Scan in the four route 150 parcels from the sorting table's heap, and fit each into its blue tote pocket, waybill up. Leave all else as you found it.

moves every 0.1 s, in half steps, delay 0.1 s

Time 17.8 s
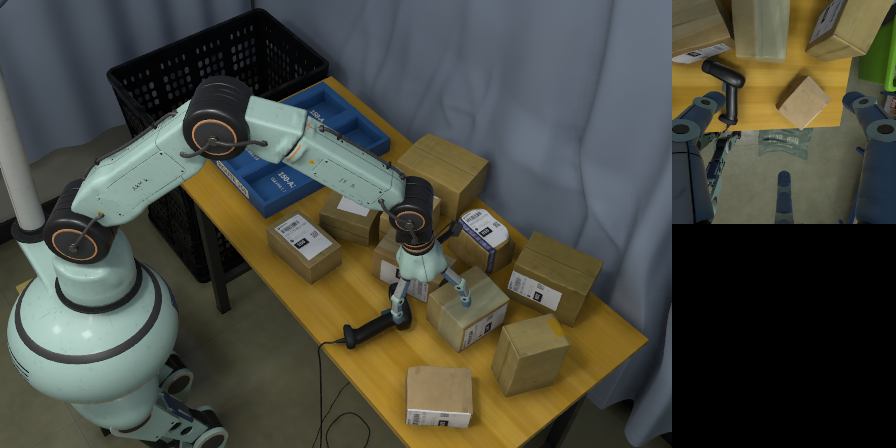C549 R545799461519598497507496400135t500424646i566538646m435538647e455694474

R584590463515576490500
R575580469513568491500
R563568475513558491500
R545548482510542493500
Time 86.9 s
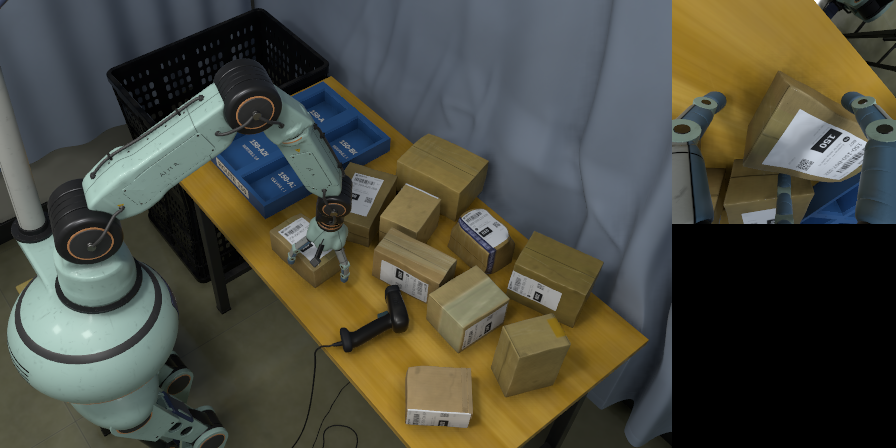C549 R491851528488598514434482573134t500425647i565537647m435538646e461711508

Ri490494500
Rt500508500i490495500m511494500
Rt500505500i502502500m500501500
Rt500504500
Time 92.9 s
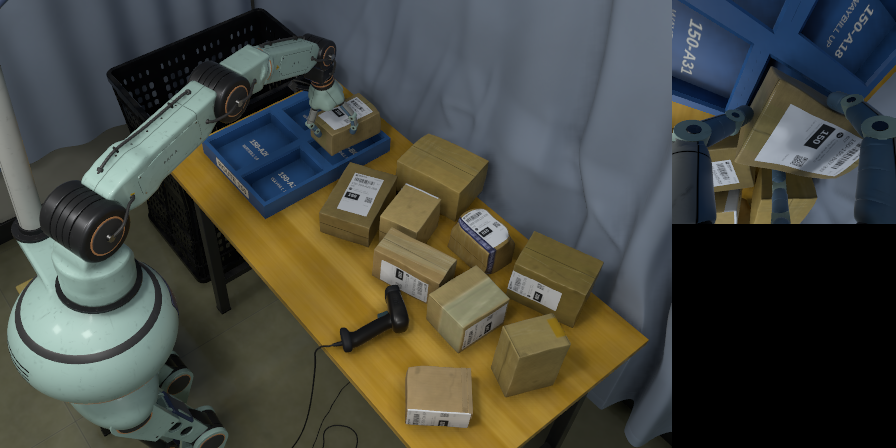C549 R497833625514598510579483559096t500455647i558525647m445523647e439745552

hold
hold
hold
hold
R500502500
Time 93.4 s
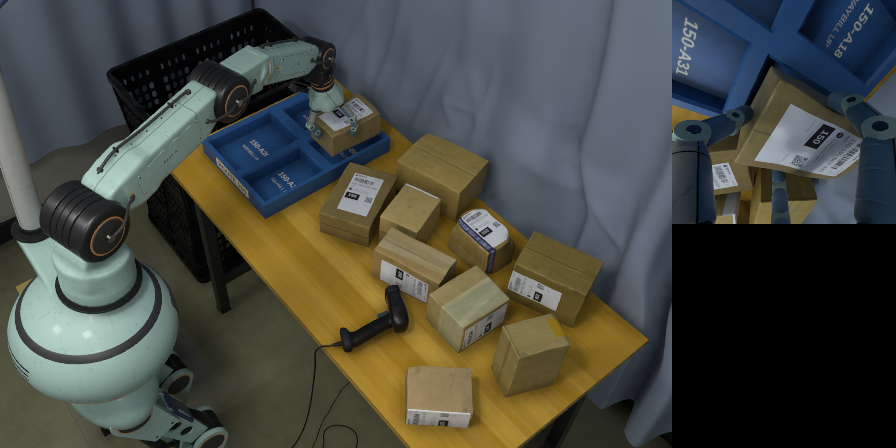C549 R497834625515598511579481559096t500455647i558525647m445523647e439745552

R500506500
R500508500
R500508500
R500508500
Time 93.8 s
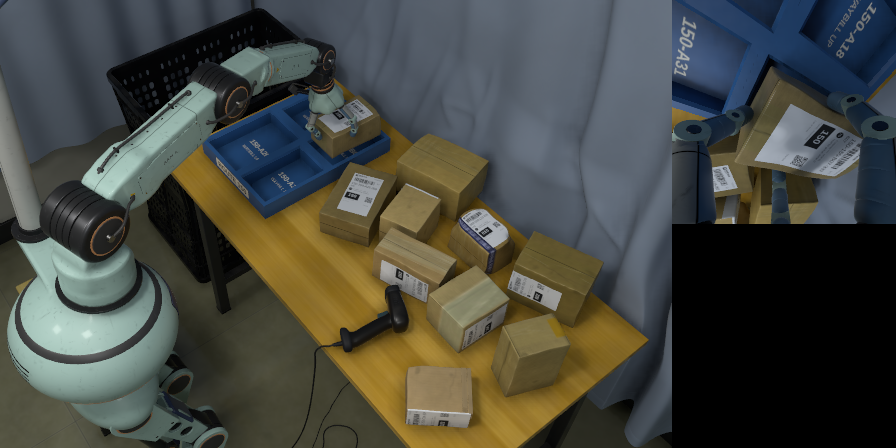C549 R497835625515598511579481559096t500455647i558525647m445523647e439746552

R500508500t500502499
R500508500
R502508499
R502508499t500502500
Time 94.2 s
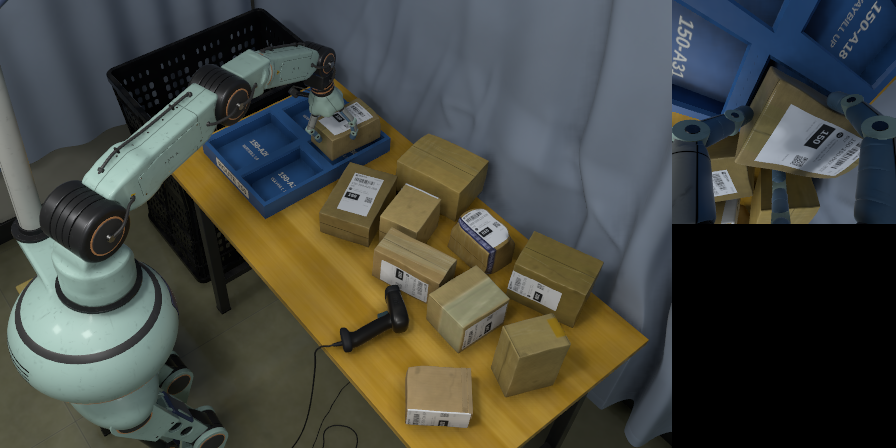C549 R497838625515598511579481559096t500455646i558525647m445523647e440747552

R500510500
R498510501
R500510500
R500508500m526496499
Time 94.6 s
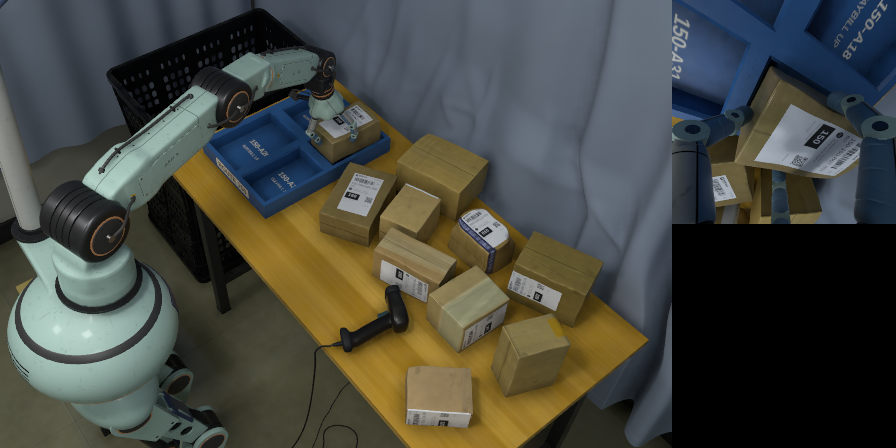C549 R497840625515598511579481559096t500455646i558525647m445523647e440749552

R500508500
R500508500
R500510500
R500510500
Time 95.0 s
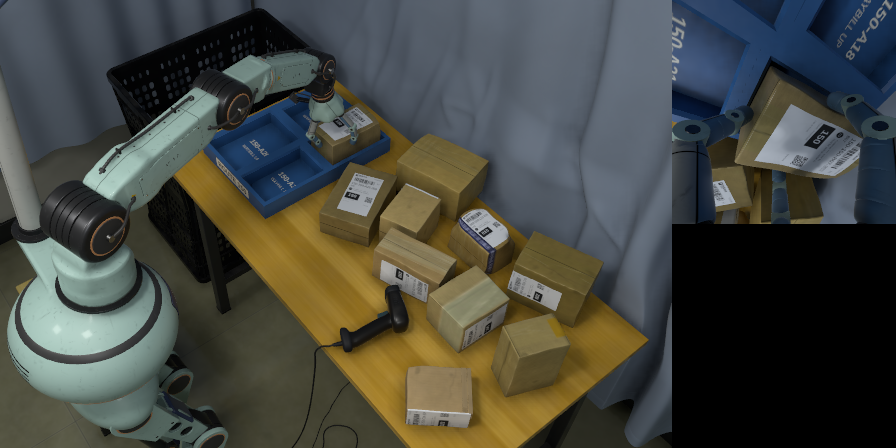C549 R497842625515598511579481559096t500455646i558525647m445524647e440750552

R500510500
R500508500i474496500
R501508502
R501508502
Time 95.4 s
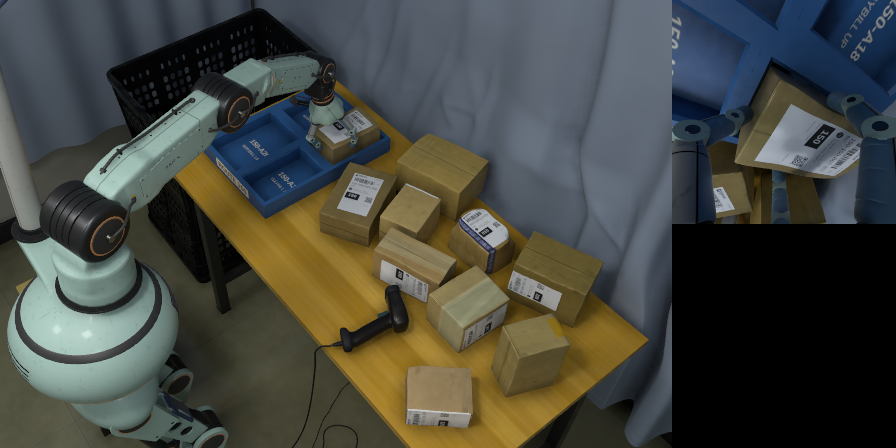C549 R497845625515598511579481559096t500455646i558525647m445524647e440752552

R500510500
R500510500
R500510500
R500510500
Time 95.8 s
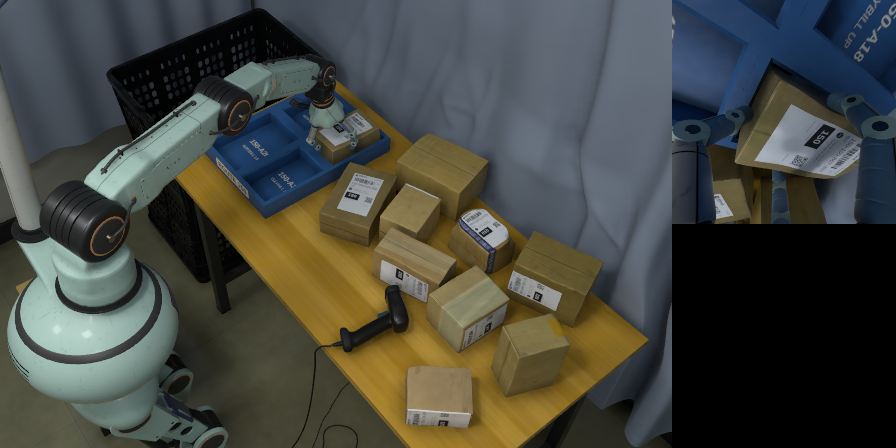C549 R497847625515598511579482559096t500455646i558525647m445524647e440755552

R500508500
hold
hold
R501502502500500500500t500501500i487497501m512497500
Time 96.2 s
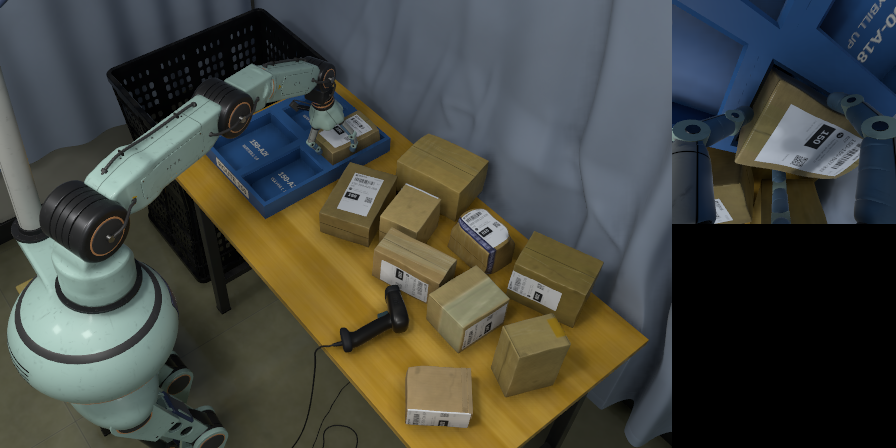C549 R497848625515598511579481559096t500455646i558526647m445524647e440756552

Rt500499500i500499500m500500501
R500500500t500498500i502501500m498501500
Rt500495500i503502500m497502500
Rt500482500i508508500m493507500
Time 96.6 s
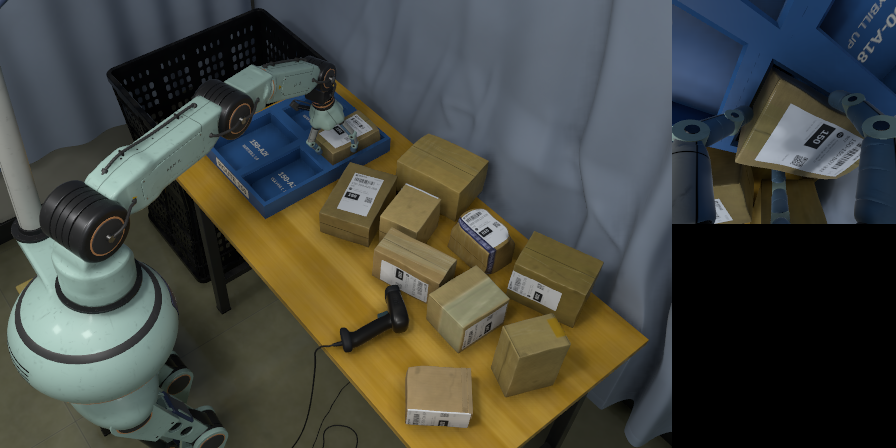C549 R497848625514598511579482559100t500454646i560526647m442524647e440757552

Rt500476499i509510499m492510499
Rt500476498i504509499m496509499
Rt500481498i497504499m503504499
Rt500493499i493500500m507500500
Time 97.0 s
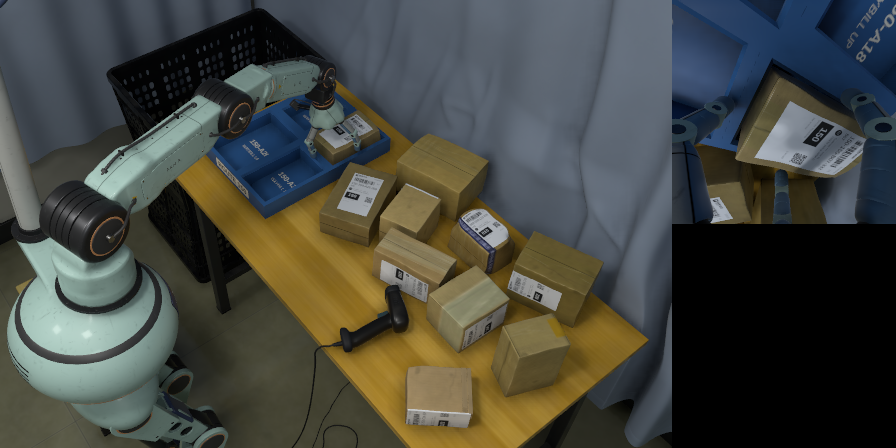C549 R497848625514598511579482559129t500430646i567536647m436534647e440756552

Rt500499500i492497500
R500498500t500507501i494497500
Rt500508502
R501496502i497499500
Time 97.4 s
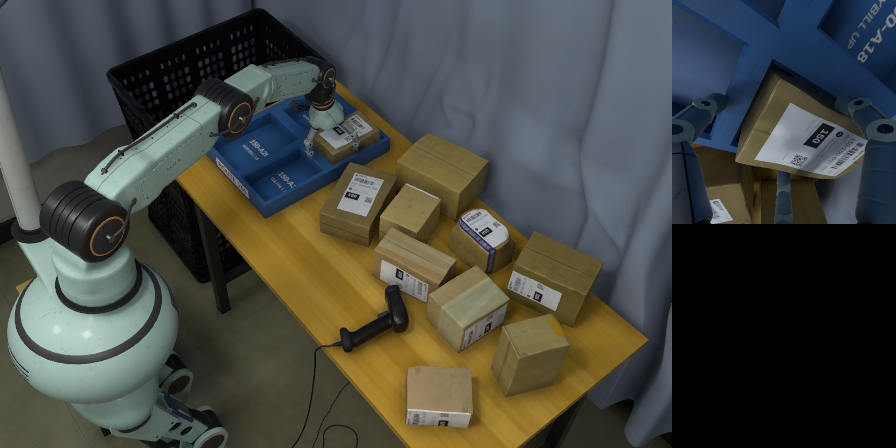C549 R497848625515598511579482559122t500428645i559534647m442533647e440756552

R501496502t500507501i497499500
Rt500506501i497500500m502500500
R500498500t500504500i497500500
Rt500498500i501502500m499503500
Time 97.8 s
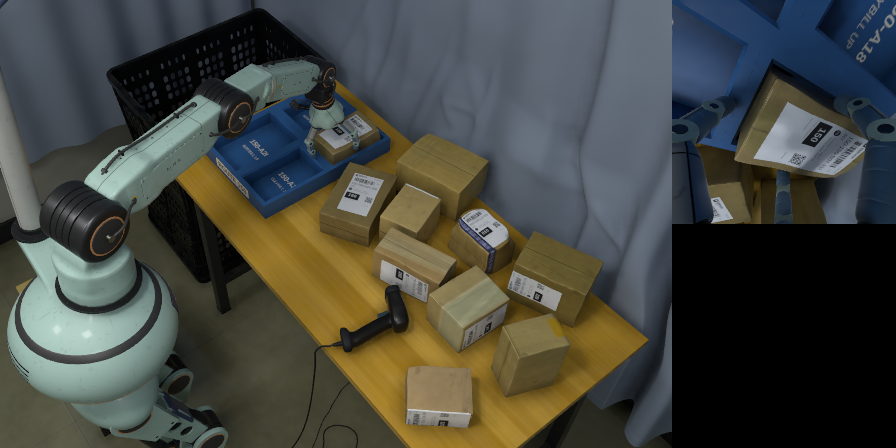C549 R497848625514598511579482559117t500434647i559533646m441533646e440756552

Rt500497500i501503500m498503500
Rt500496500
Rt500497500i501502500
Ri501500500
Rm500499500
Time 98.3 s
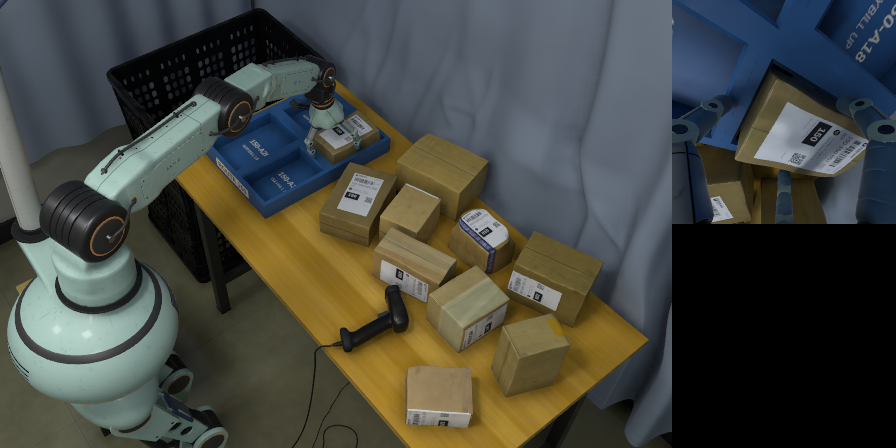C549 R497848625515598511579482559123t500430647i560535646m440536647e440756552

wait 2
R502490499
R503480493500502500500t500494500i505503500m495503500
R509470477500508500500t500493500i506503500m494504500
R517464457502516499500m495503500
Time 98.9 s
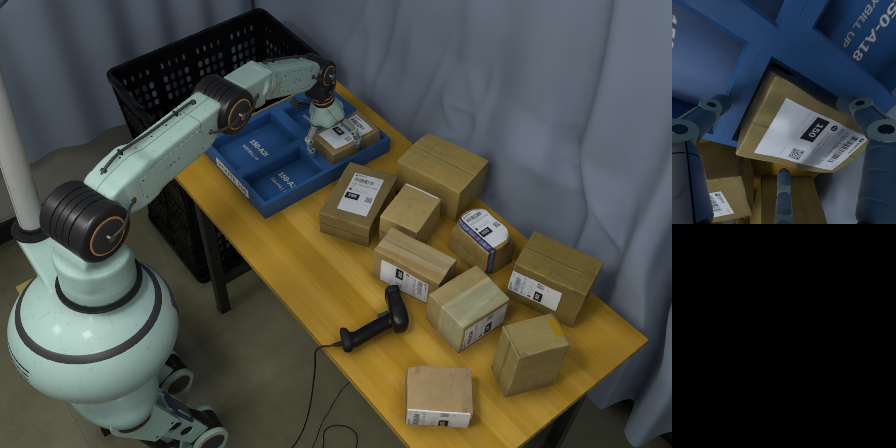C549 R497845625515598511579481559126t500429647i561536647m439535647e440753552

R528462433503524501500i502501500
R536464413504530499500
R541472400504536499500
R545476391506540501500
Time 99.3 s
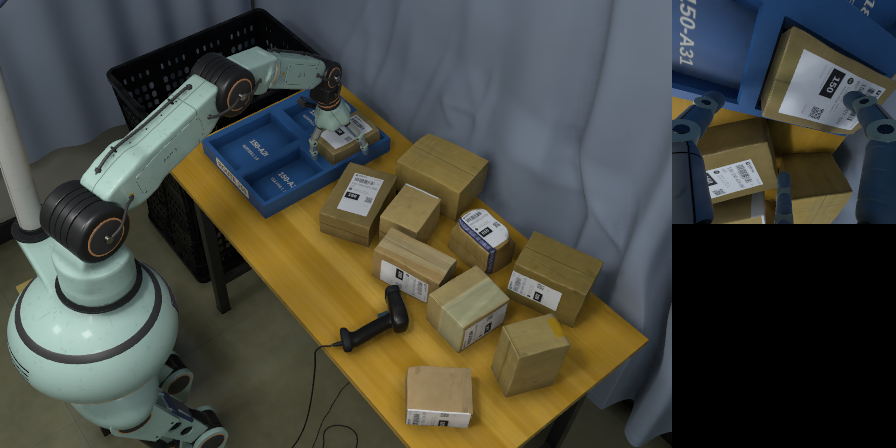C549 R503838611517598511587480544137t500423647i566538646m434538646e443734546

R545478388506540501500
R545478388507538500500
R544480389507538500500
R545478388507540500500
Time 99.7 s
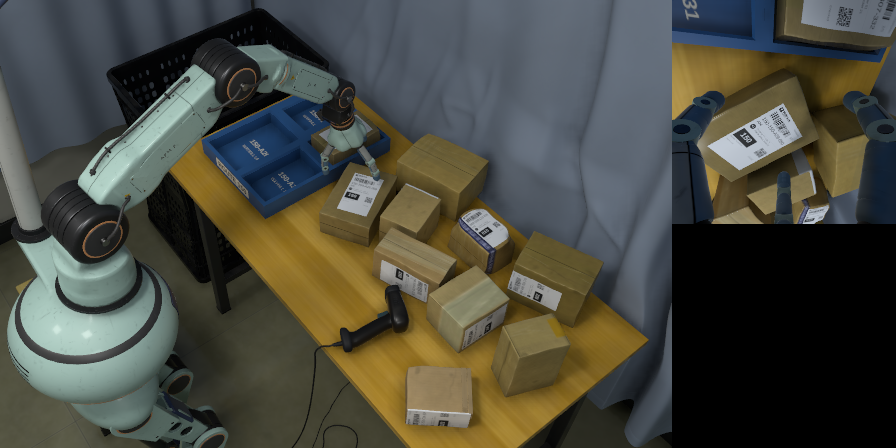C549 R512833587521597511596478515137t500423647i566538646m434538646e448719534

R545478388506540498500
R545478388506538498500
R545478388509538499500
R544480389509538499500
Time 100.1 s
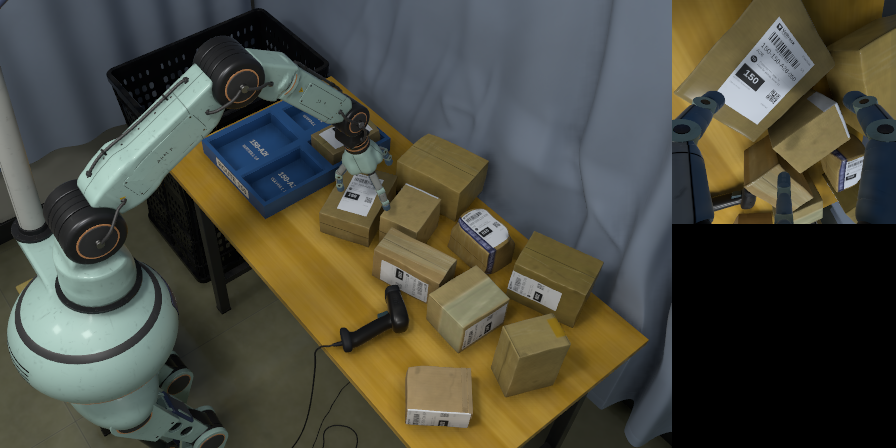C549 R522828562525596510596477485137t500423647i566538646m434538646e452709521

R545480388509540499500
R544480393509538499500
R540480406507532500500
R531484421507526500500
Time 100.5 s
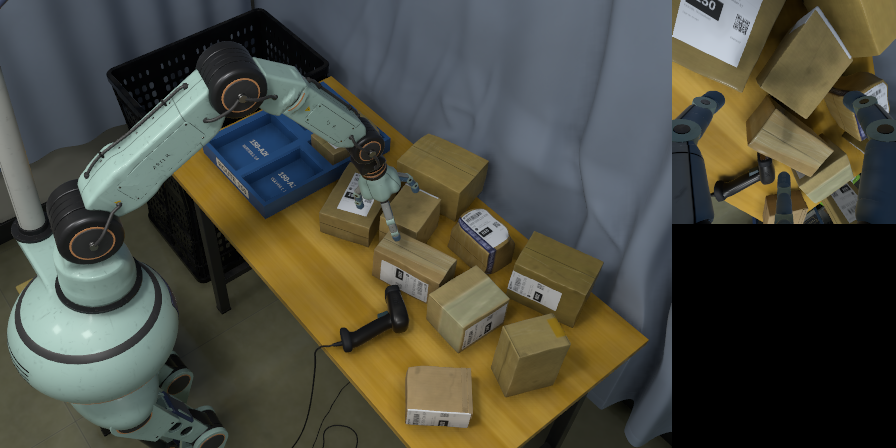C549 R531823538529595510587478456137t500423647i566538646m434538646e455703508

R523488444504520499500
R513494465502512499500
R507498486500506500500
R502500496500502500500
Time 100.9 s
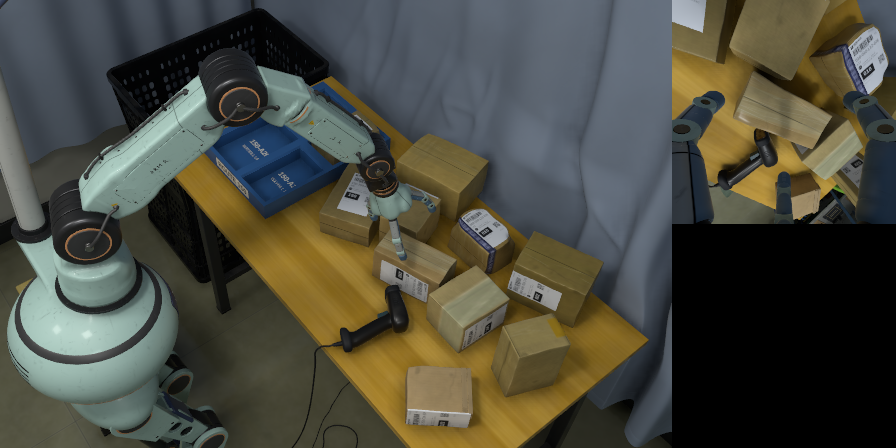C549 R536821524530595509579480442137t500423647i566538646m434538646e456702502

hold
hold
R501506502499500503500
R504514502497500509500
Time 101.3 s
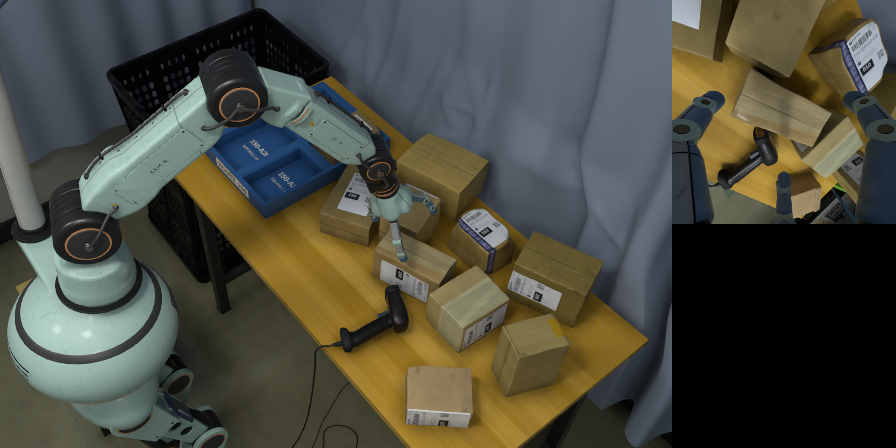C549 R536821524530595509579480442137t500423647i566538646m434538646e456702501

R507528503494498516500
R507538503493498522500
R508546502492498527500
R508550502490498528500
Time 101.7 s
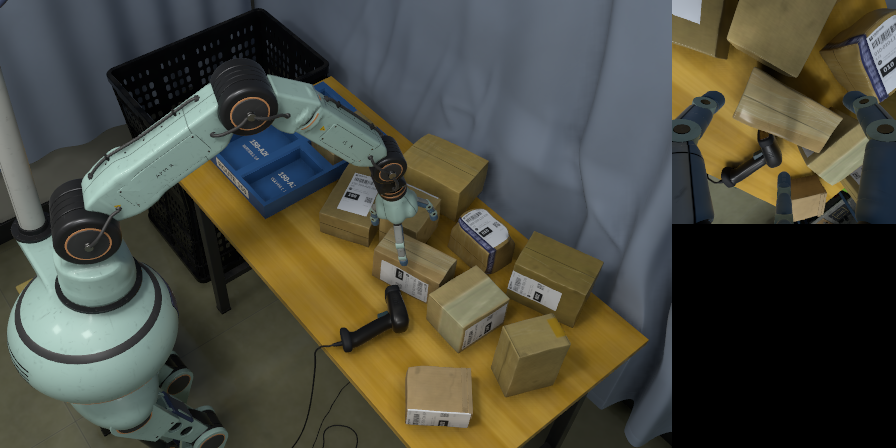C549 R537826524519598506581488443137t500423647i566538646m434538646e461709503

R508552502491500523500
R506548501496500515500
R501542502498500508500
R500536500
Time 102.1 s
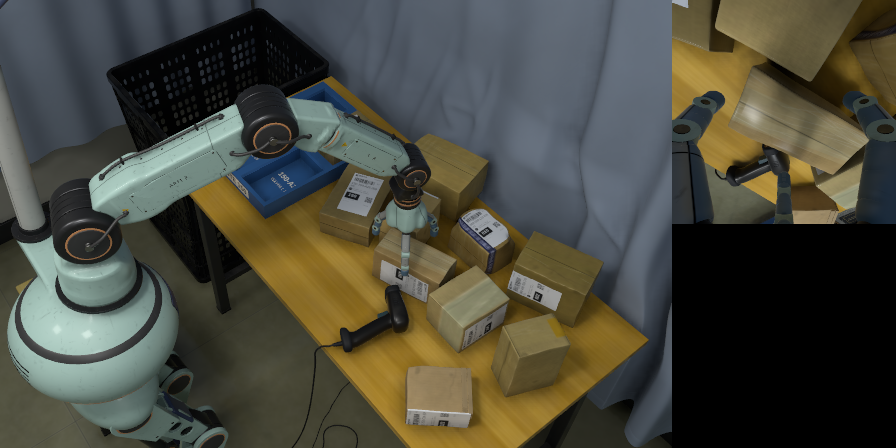C549 R538837524502600500583499444137t500423647i566538646m434538646e468725505

R501524502
R500516500
hold
R500502500
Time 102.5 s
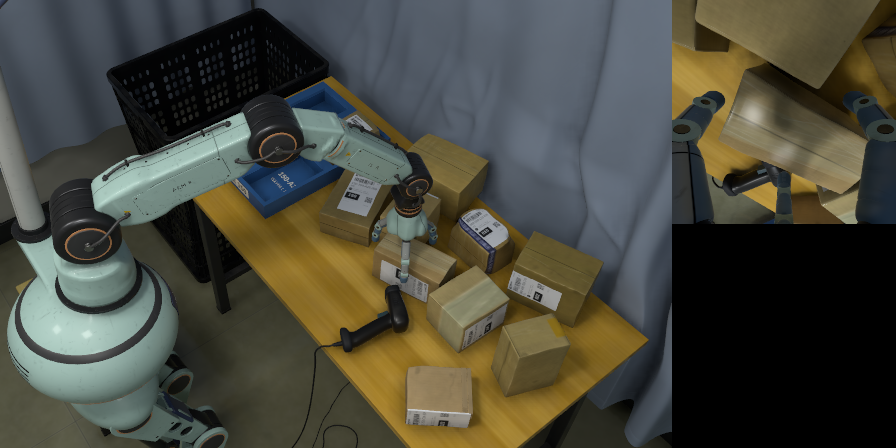C549 R538843525500600500583500444137t500423647i566538646m434538646e470730505

hold
Rt500514500i489494500m511494500
hold
Ri490494500m510494500
Rt500495500i490494500m510494500
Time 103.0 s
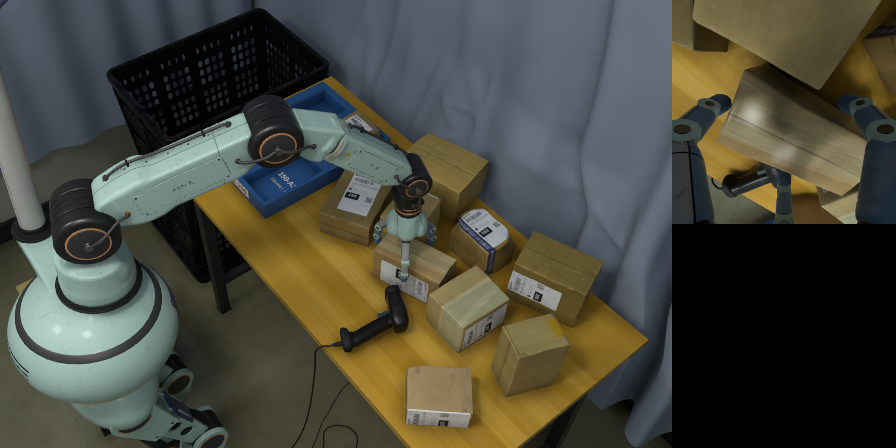C549 R538843525500600500583500444119t500432647i559534647m441534647e470730505

Rt500491500i489494500m511494500
Rt500492500i489494500m510494500
Ri499500500m510494500
Rt500506500i497498500m503498500
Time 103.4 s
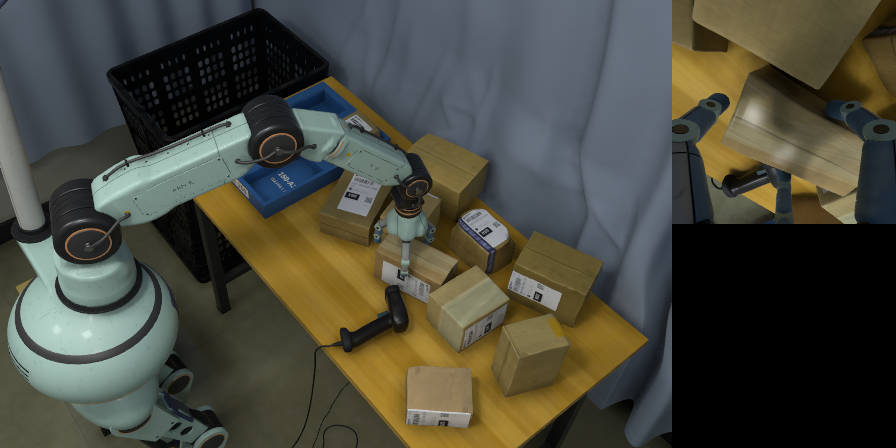C549 R538843525501600500583500444108t500427647i550529646m451528647e470730505

Rt500512501i491495500m508496500
Rt500516501i483491499m514493499
Rt500515501i480490498m518491498
Rm518491498
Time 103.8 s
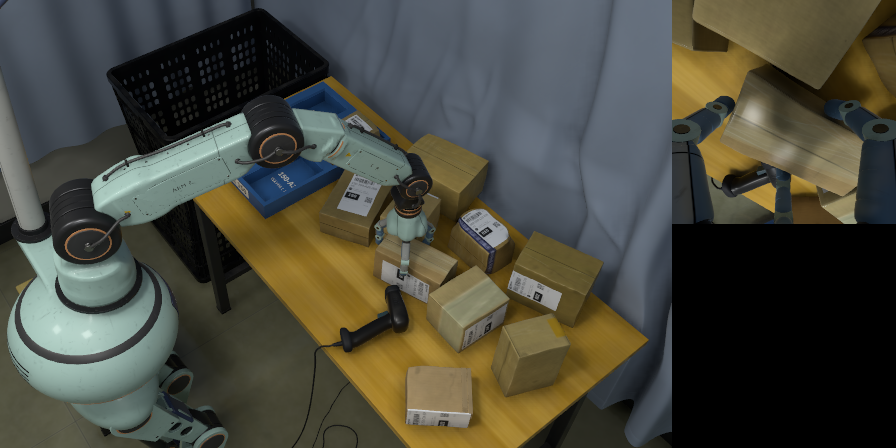C549 R538843525500600500583500444101t500435647i549527646m453526647e470730505

hold
Rt500511501
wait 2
R499496498
R499488498
R500472500
R500458500500498500500
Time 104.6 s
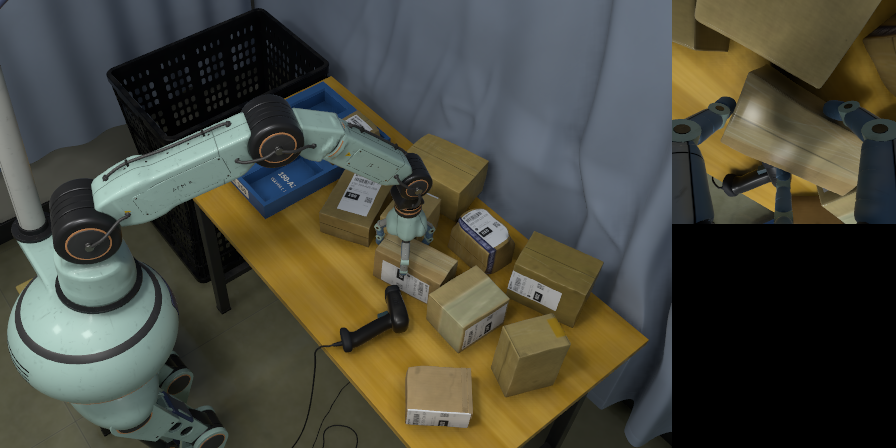C549 R538842524500600500583500444100t500435647i549527646m453526647e470729505

R491442501496494498500
R479436502491490494500
R461438502486482490500
R443450502479474487500
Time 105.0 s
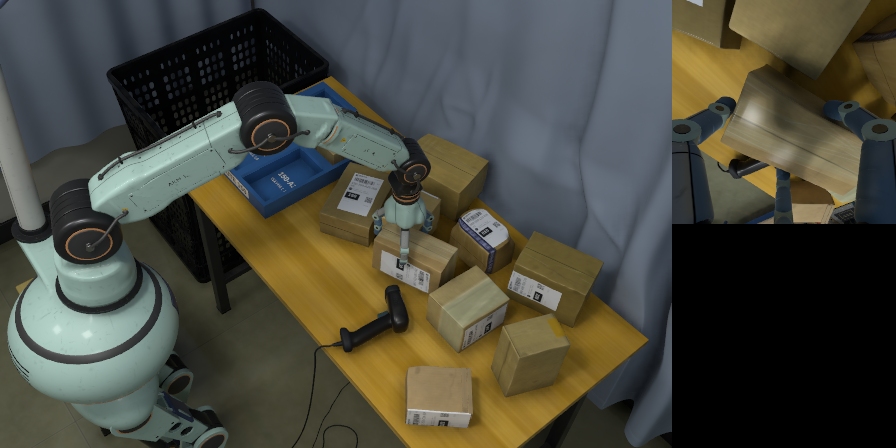C549 R536831525502600497585497447100t500435647i549527646m453526647e466720505

R430460504471468486500
R420466503467464486500
R417470502465462487500
R416472504462462487500
